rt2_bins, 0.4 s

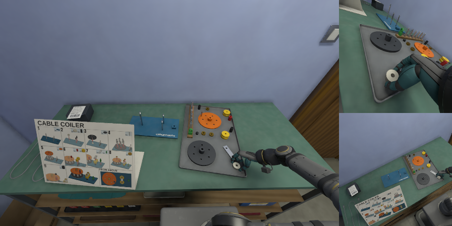R 355 -181 16, -18 29 -94, 86 50 0, 22, tips 13 15 105, 13 63 105, 5 36 63. Base. Camera 22 156 676, 74 -1 -67, -2 -100 0

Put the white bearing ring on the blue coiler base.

0 128 128 128 128 128 128 243 128 133 127 128 123 127 128 127 127 128 128 128
